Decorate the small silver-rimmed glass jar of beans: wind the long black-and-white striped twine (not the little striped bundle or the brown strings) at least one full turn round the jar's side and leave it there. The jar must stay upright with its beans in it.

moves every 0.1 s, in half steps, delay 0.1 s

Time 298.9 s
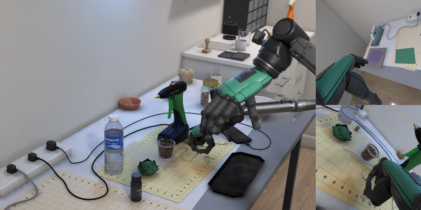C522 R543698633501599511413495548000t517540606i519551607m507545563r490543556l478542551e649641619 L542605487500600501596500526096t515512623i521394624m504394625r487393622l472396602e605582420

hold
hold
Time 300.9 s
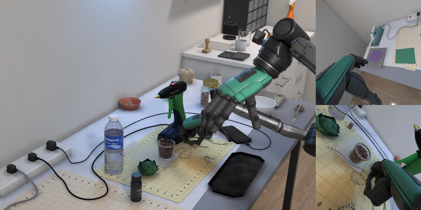C522 R533697649502598519408494539000t517540606i519551607m507545563r490543556l478542551e632666605 L542605487500600501596500526096t515512623i521394624m504394625r487393622l472396602e605582420

R419498522515488500500
R417498517514490502500
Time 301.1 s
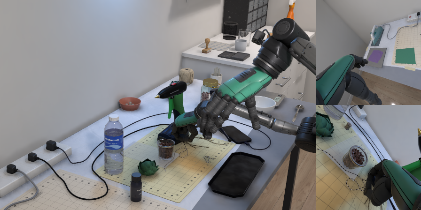C522 R527696652502597523407494535000t517540606i519551607m507545563r490543556l478542551e628664606 L542605487500600501596500526096t515512623i521394624m504394625r487393622l472396602e605582420

R421500527510492502500
R421502532507494503500t501505497
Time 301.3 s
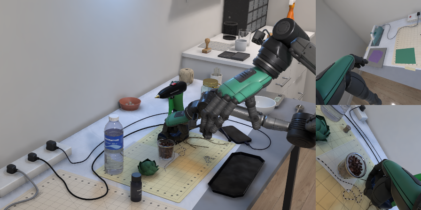C522 R519696654501596528405492532000t517540606i519551607m507545563r490543556l478542551e621661608 L542605487500600501596500526096t515512623i521394624m504394625r487393622l472396602e605582420

R417502523
R416500501500500504500
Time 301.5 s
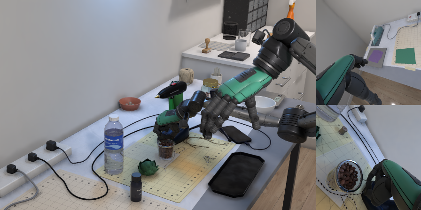C522 R509697659500595530405491529000t517540606i519551607m507545563r490543556l478542551e608655607 L542605487500600501596500526096t515512623i521394624m504394625r487393622l472396602e605582420

R419496476497502503500
R428496451493502501500
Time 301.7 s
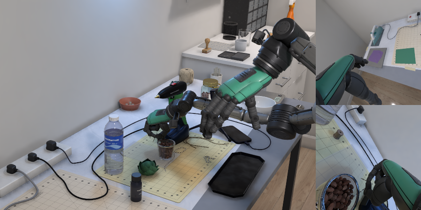C522 R500697658500596529405490530000t517540606i519551607m507545563r490543556l478542551e599652603 L542605487500600501596500526096t515512623i521394624m504394625r487393622l472396602e605582420

R445492433492502503500
R469494420490504502500
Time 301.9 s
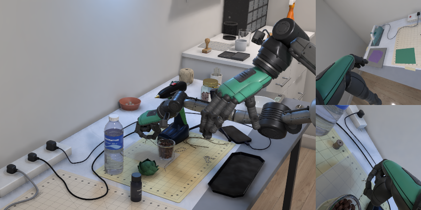C522 R493697653500596527405492531000t517540606i519551607m507545563r490543556l478542551e594652600 L542605487500600501596500526096t515512623i521394624m504394625r487393622l472396602e605582420

R493496415489504499500
R512498417489502499500
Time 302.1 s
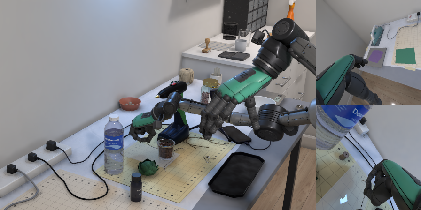C522 R491696646500597524406492532000t517540606i519551607m507545563r490543556l478542551e594653599 L542605487500600501596500526096t515512623i521394624m504394625r487393622l472396602e605582420

R529498423490502502500
R543500427490502502500
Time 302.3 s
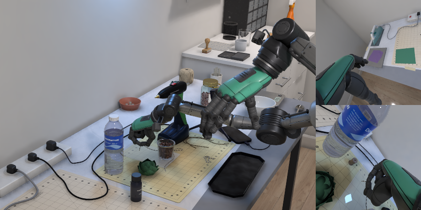C522 R492696637500598521406493533000t518540606i519551607m507545563r490543556l478542551e596656599 L542605487500600501596500526096t515512623i521394624m504394625r487393622l472396602e605582420

R556498436491502500500
R566498447491500500500
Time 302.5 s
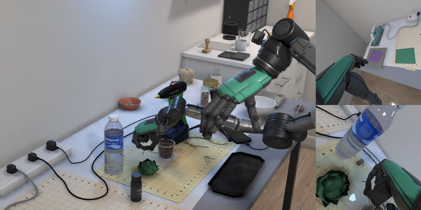C522 R496696629499598518406493534000t518540606i519551607m507545563r490543556l478542551e602660600 L542605487500600501596500526096t515512623i521394624m504394625r487393622l472396602e605582420

R577498458491500500500
R581498472
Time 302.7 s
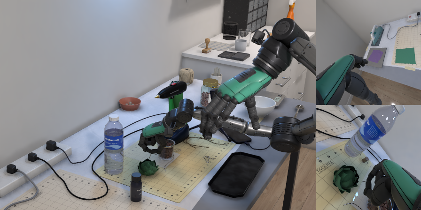C522 R502696624499599516406493534000t518540606i519550607m507545563r490543556l478542551e609663601 L542605487500600501596500526096t515512623i521394624m504394625r487393622l472396602e605582420

R585498487
R587496507498500499500
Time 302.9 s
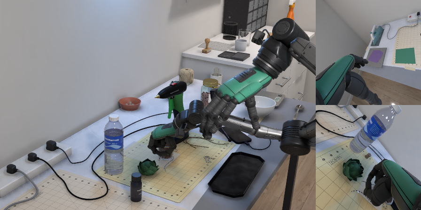C522 R511696620498599514406494535000t518540606i519550607m507545563r490543556l478542551e618666602 L542605487500600501596500526096t515512623i521394624m504394625r487393622l472396602e605582420

R586496524500500500500
R578498541
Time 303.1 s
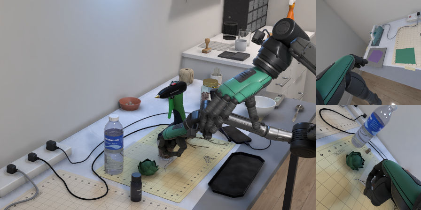C522 R520695620498599513406493535000t518540606i519550607m507545563r490543556l478542551e626668602 L542605487500600501596500526096t515512623i521394624m504394625r487393622l472396602e605582420

R567498555503498499500
R551498570504498500500
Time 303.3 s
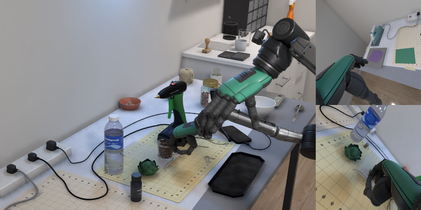C522 R528695624497599514406493535000t518540606i519550607m507545563r490543556l478542551e634669602 L542605487500600501596500526096t515512623i521394624m504394625r487393622l472396602e605582420

R534498580504498500500
R512500585507498499500
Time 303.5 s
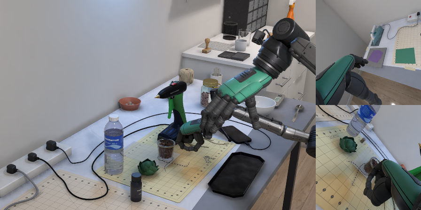C522 R533695631497599515406492533000t518540606i519550607m507545563r490543556l478542551e639669602 L542605487500600501596500526096t515512623i521394624m504394625r487393622l472396602e605582420

R488500583510498498500
R464502574510498498500
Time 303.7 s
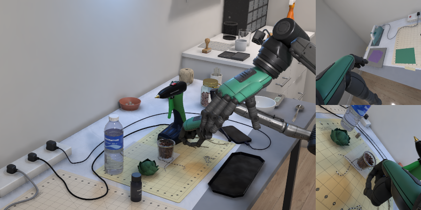C522 R535695642497598518406492532000t517540606i519550607m507545563r490543556l478542551e637666605 L542605487500600501596500526096t515512623i521394624m504394625r487393622l472396602e605582420

R442502559512496499500
R426502541513496500500t501504499i501497499m500501499r500501499
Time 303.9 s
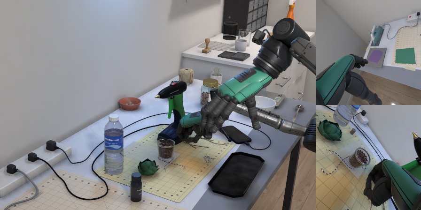C522 R532695648498598520405492532000t517540606i519550607m507545563r490543556l478542551e635665606 L542605487500600501596500526096t515512623i521394624m504394625r487393622l472396602e605582420

R418504526514496498500t500502500i500499500m500500501r500500501l500500501
R417504521512496497500t500501499m500499503r500499502l501499502
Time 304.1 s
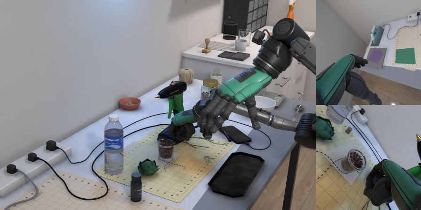C522 R524695653498597524405491530000t517540606i520550607m507545562r490543556l478542551e628661608 L542605487500600501596500526096t515512623i521394624m504394625r487393622l472396602e605582420

R419506528509498500500i500499499m500499504r500499503l501499503
R419508527506502501500m500499504r500499503
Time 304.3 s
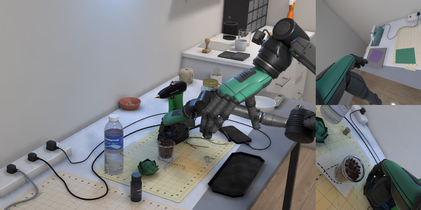C522 R516696655500596528404491528000t517540606i519551608m507545564r490543557l478542552e619658609 L542605487500600501596500526096t515512623i521394624m504394625r487393622l472396602e605582420

R415510512503504499500l500499502
R415508489501504498500
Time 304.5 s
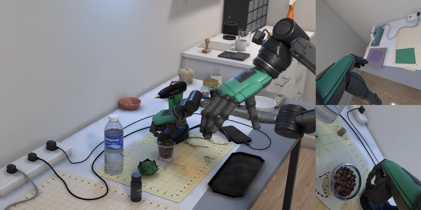C522 R508697659500595530405491528000t517539606i519551608m507544566r490542559l479541553e610654608 L542605487500600501596500526096t515512623i521394624m504394625r487393622l472396602e605582420

R419508465496504498500
R434512443496504498500
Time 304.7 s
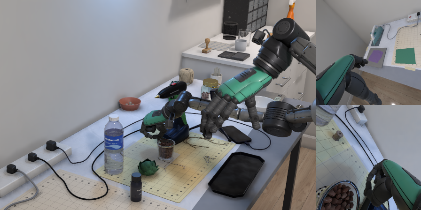C522 R497699658502596529405493531000t517539606i519551607m507544567r490542560l478540554e594650601 L542605487500600501596500526096t515512623i521394624m504394625r487393622l472396602e605582420

R455518426496504498500
R479524422495504497500r500500501
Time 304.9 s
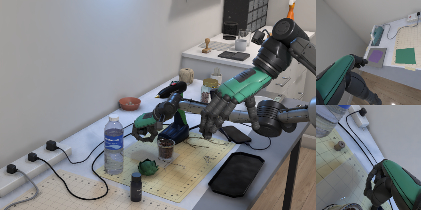C522 R491700651504596527406494532000t517539606i519551607m507544567r490542560l478540554e590650597 L542605487500600501596500526096t515512623i521394624m504394625r487393622l472396602e605582420

R501526426495504497500e519528498
R514526436496504498500
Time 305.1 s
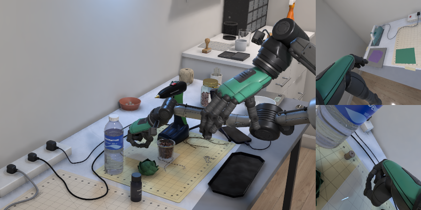C522 R490703643505597525406496534000t517539606i519551607m507544567r490542560l478540555e591653596 L542605487500600501596500526096t515512623i521394624m504394625r487393622l472396602e605582420

R520522452496504498500
R516516470496502498500
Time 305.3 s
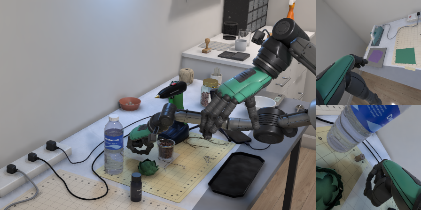C522 R491705638506597525406497535000t517539606i519551607m507544567r490542561l478540555e593654597 L542605487500600501596500526096t515512623i521394624m504394625r487393622l472396602e605582420

R509506486
hold
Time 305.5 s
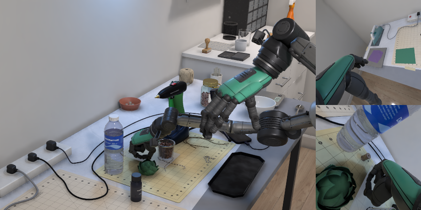C522 R493707635507597524407498536000t517539606i519551607m507544567r490542561l478540555e595656597 L542605487500600501596500526096t515512623i521394624m504394625r487393622l472396602e605582420

hold
hold
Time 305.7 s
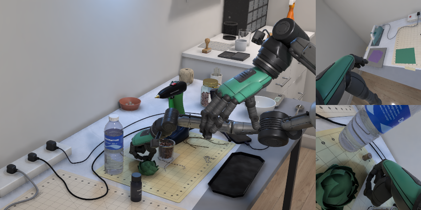C522 R493707634507597523407498536000t517539606i519551607m507544567r490542561l478540555e596657598 L542605487500600501596500526096t515512623i521394624m504394625r487393622l472396602e605582420

R502476501497500501500i500500499m500500501
R503450499495502502500t500498500i499504500m500500502r500500502l501500502
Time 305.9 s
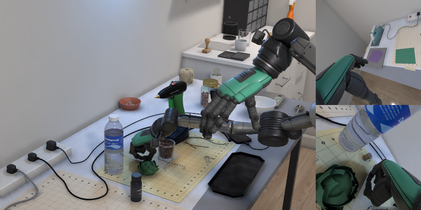C522 R493706634507597523407498536000t517539606i519551607m507544568r490542561l478540555e596656598 L542605487500600501596500526096t515512623i521394624m504394625r487393622l472396602e605582420

R511426496494504504500t501493502i499510501r500498503l501498503
R521414492492504503500t500491501i498511501m500500502r500499504l501498503
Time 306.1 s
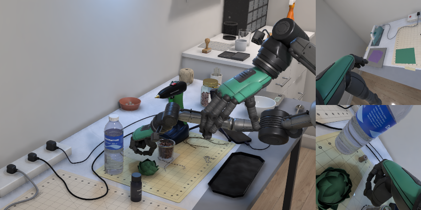C522 R494701634506598521407498537000t517538606i519554607m507544569r490541562l479540556e597656599 L542605487500600501596500526096t515512623i521394624m504394625r487393622l472396602e605582420

R539410487489504504500i499508500m500500502r500499503l500500502
R555418481489506504500t500497499m500500502l500500501
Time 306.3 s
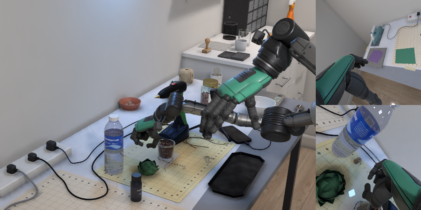C522 R496691633505598518408497538006t517532607i518562608m507544570r490540564l479538558e599655602 L542605487500600501596500526096t515512623i521394624m504394625r487393622l472396602e605582420

R573438474489506504500m500500502r500500501l500501501
R587458470489506504500m500500503
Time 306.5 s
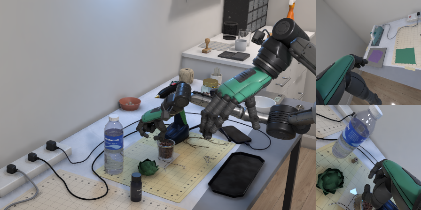C522 R502683630503599515408497540008t517531606i518564608m507544571r490540565l479539558e604654606 L542605487500600501596500526096t515512623i521394624m504394625r487393622l472396602e605582420

R594486469488504503500t500501500i500499500
R596510469488504501500l500500501
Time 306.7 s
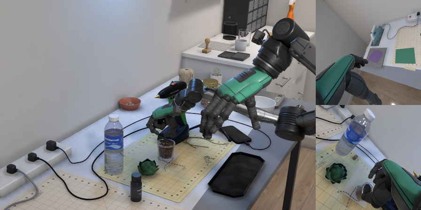C522 R514680626500599510409496542008t517531606i518564608m507543573r490540566l479539559e617659608 L542605487500600501596500526096t515512623i521394624m504394625r487393622l472396602e605582420

R589538475490506502500
R577562481490506502500
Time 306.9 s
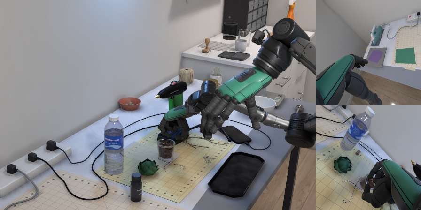C522 R521682623500600507410497543007t517531606i518563608m507543574r490540566l479539559e621661607 L542605487500600501596500526096t515512623i521394624m504394625r487393622l472396602e605582420

R557582491490504502500
R536588499491504500500
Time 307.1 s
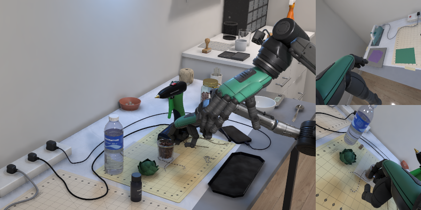C522 R529689621498600504411497545007t517532606i518563608m507543574r490540566l479539560e630667604 L542605487500600501596500526096t515512623i521394624m504394625r487393622l472396602e605582420

R514578502
R501560503
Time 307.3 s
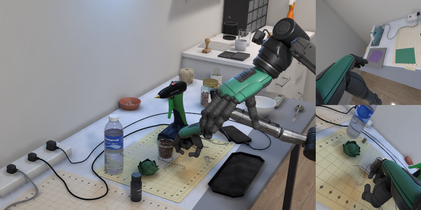C522 R531698622498600501411498546007t517532606i518563608m507543574r490540566l479539560e635671600 L542605487500600501596500526096t515512623i521394624m504394625r487393622l472396602e605582420

R498532504
R499510502
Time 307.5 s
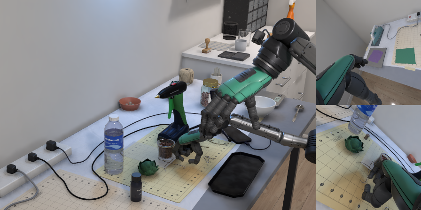C522 R531704622499600501411498546007t517532606i518563608m507543574r490540566l479539560e636672599 L542605487500600501596500526096t515512623i521394624m504394625r487393622l472396602e605582420

hold
hold
R500502500499500502500
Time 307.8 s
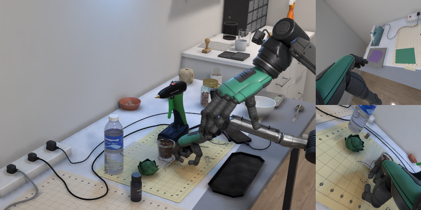C522 R531704622499600501411498546007t517532606i518563608m507543574r490540566l479539560e636672599 L542605487500600501596500526096t515512623i521394624m504394625r487393622l472396602e605582420

R500506500
R500510500
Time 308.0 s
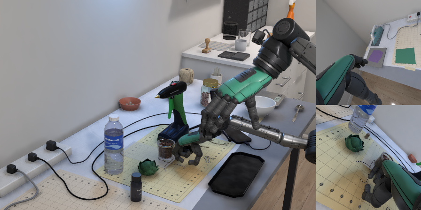C522 R531704622498600501411498546007t517532606i518563608m507543574r490540566l479539560e637672598 L542605487500600501596500526096t515512623i521394624m504394625r487393622l472396602e605582420

R500510500502498501500
R499510502
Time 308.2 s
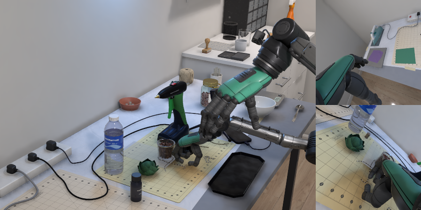C522 R531705622498600501411498546007t517532606i518563608m507543574r490540566l479539560e637672598 L542605487500600501596500526096t515512623i521394624m504394625r487393622l472396602e605582420

R499510502
R500510500
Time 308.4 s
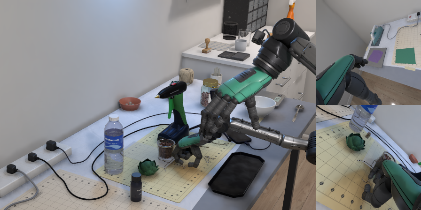C522 R531706622498600501411497545007t517532606i518563608m507543574r490540566l479539560e637673598 L542605487500600501596500526096t515512623i521394624m504394625r487393622l472396602e605582420

R500510500
R500510500
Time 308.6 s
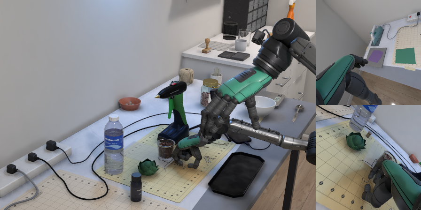C522 R531708622497600501411497545007t517532606i518563608m507543574r490540566l479539560e637673598 L542605487500600501596500526096t515512623i521394624m504394625r487393622l472396602e605582420

R500510500
R500510500
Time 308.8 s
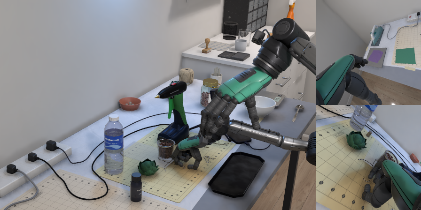C522 R531709623497600501411497545007t517532606i518563608m507543574r490540566l479539560e637673597 L542605487500600501596500526096t515512623i521394624m504394625r487393622l472396602e605582420

R500498500
hold
